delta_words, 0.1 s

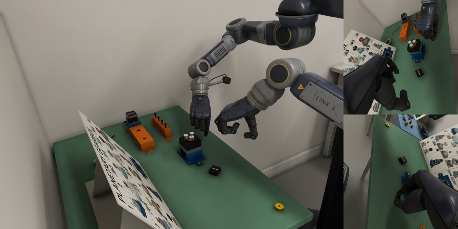R 79 556 881, 0 100 1, -7 1 -100, 0, tips 15 35 125, 16 56 126, 6 43 67, -10 41 60, -22 40 54. L 143 436 650, 0 100 0, 87 0 -49, 27, tips 16 -18 107, 16 -76 108, 6 -44 74, -10 -40 66, -22 -39 60. Base. Camera 607, -4 47 88, 100 9 0

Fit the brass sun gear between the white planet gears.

R left 14 up 40 near 15 tipaway 0t500507498i501492498m500500500r500499501l500500500 L right 0 open 1t500500500m500500500r500500500l500500500 B500500500
